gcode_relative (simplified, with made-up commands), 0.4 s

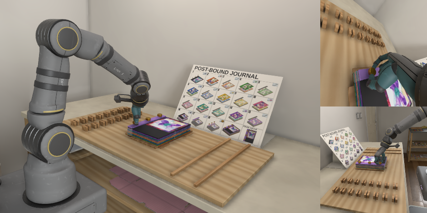R 451 62 890, -1 0 -100, 74 67 -1, 7, tips 12 25 90, 18 53 91, 6 37 53. Base. Camera -265 -634 1254, 75 60 -28, 64 -77 5

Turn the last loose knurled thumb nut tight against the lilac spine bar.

G91 G1 X-1.3 Y-0.7 Z-0.1 A0.1 B0.1 C-26.9 S0.0
M100 (thumb) -0.3 0.1 0.9
M100 (index) -0.4 1.4 1.1
